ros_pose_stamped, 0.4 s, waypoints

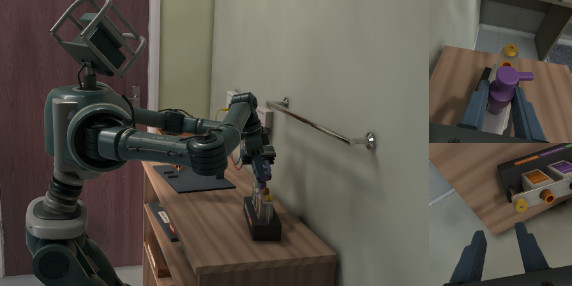R 506 -198 245, 32 2 -95, 26 96 11, 36. L 583 -40 173, -9 -87 -49, -100 10 0, 27. Base. Camera -46 -1569 689, 28 93 -24, 96 -27 5
right_pose: {position: {x: 0.5065, y: -0.1976, z: 0.2449}, orientation: {x: 0.137, y: 0.978, z: 0.035, w: 0.157}}
right_gripper: {position: 0.0360}
left_pose: {position: {x: 0.5830, y: -0.0400, z: 0.1728}, orientation: {x: 0.581, y: -0.640, z: 0.337, w: 0.374}}
left_gripper: {position: 0.0275}
base: {forward: 0.0000, left: 0.0000, turn_left: 0.000}

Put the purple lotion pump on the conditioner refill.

right_pose: {position: {x: 0.5067, y: -0.1975, z: 0.2447}, orientation: {x: 0.137, y: 0.978, z: 0.035, w: 0.157}}
left_pose: {position: {x: 0.5826, y: -0.0398, z: 0.1628}, orientation: {x: 0.580, y: -0.642, z: 0.338, w: 0.371}}
left_gripper: {position: 0.0226}
base: {forward: -0.0001, left: 0.0001, turn_left: 0.000}
